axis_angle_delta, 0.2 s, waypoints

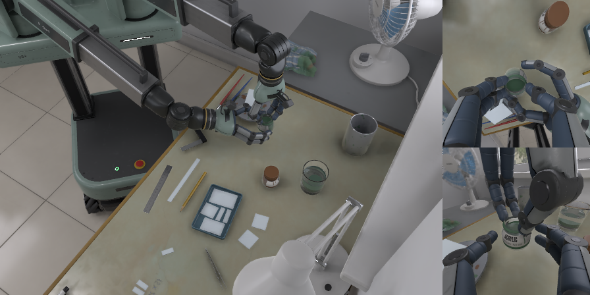R 547 462 80, 12 96 -26, 99 -13 0, 62, tips 0 -40 145, 12 39 147, -12 39 147. L 549 468 115, 0 0 -100, 36 -93 0, 26, tips 0 22 145, 12 -21 146, -12 -20 146. Camera 1259 185 1018, -57 12 -81, 22 97 -1

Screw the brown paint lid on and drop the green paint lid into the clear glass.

right position: -0.1 -0.8 0.5; gripper: 6.3; thumb: 0.0 0.0 0.0; index: 0.0 0.1 0.0; middle: 0.0 0.1 0.0
left position: 0.2 2.6 0.4; gripper: 1.1; thumb: 0.0 -1.4 -0.5; index: 0.0 1.3 -0.4; middle: 0.0 1.0 -0.3
